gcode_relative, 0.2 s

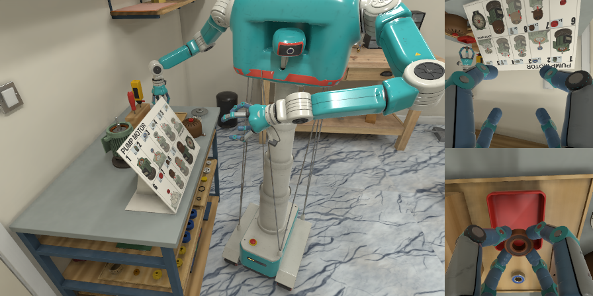R 30 -685 909, 1 -1 -100, 44 90 0, 28, tips 0 -21 122, 21 0 122, 0 21 122, -21 0 122. L 415 -54 1132, 1 -91 -42, 71 30 -63, 70, tips 0 42 123, 42 0 123, 0 -41 123, -42 0 123. Base. Camera 1059 257 1528, -73 -40 -56, -46 89 -3

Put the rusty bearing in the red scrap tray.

T1 G91 G1 X1.3 Y-0.9 Z-13.5 A0.0 B0.0 C0.0 S13.8
T2 G91 G1 X0.0 Y0.0 Z0.0 A0.0 B0.0 C0.0 S70.5
